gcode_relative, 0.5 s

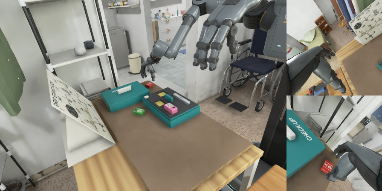R 478 -588 899, 1 0 -100, 18 -98 0, 64, tips 17 7 124, 27 87 125, 6 87 125, -13 40 66. L 607 -9 1187, 0 0 -100, -100 0 0, 96, tips 17 13 122, 29 -106 123, 6 -107 125, -18 -107 121. Camera 953 249 1330, -39 -77 -50, -85 51 -13

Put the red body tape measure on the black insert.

T1 G91 G1 X0.7 Y-2.1 Z-12.1 A-0.1 B-0.1 C-0.3 S63.5
